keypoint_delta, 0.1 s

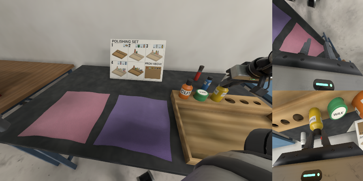R 429 247 353, 10 84 54, -98 0 19, 25. L -337 196 101, 0 100 0, -91 0 -41, 44. Base. Head -24 39. Camera 397, 0 63 78, 100 0 0

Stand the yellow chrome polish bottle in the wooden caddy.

R500512499476500505524500495 B500500500 E501500
